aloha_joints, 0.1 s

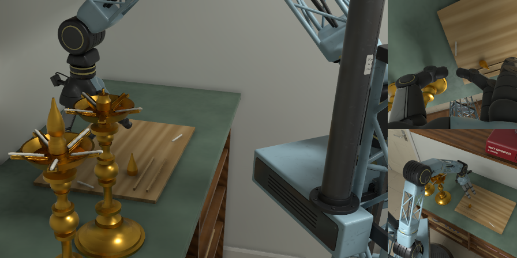R joints -59 34 -10 102 7 42 107, 491 526 157, 5 3 -100, 48 -88 0, 16, tips 0 -21 158, 30 119 162, 0 18 160, -30 125 157. Torso joints 546. Base. Camera -689 796 756, 81 -39 -43, -42 -91 3
[-1.030, 0.586, -0.181, 1.780, 0.116, 0.732, 1.869, 0.10, 0.000, -0.021, 0.158, 0.030, 0.119, 0.162, 0.000, 0.018, 0.160, -0.030, 0.125, 0.157, 0.546, 0.000, 0.000, 0.000]

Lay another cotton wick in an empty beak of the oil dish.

[-0.979, 0.669, -0.148, 1.754, 0.131, 0.696, 1.792, 0.10, 0.000, -0.021, 0.158, 0.030, 0.124, 0.157, 0.000, 0.018, 0.160, -0.030, 0.125, 0.157, 0.546, 0.000, 0.000, 0.001]
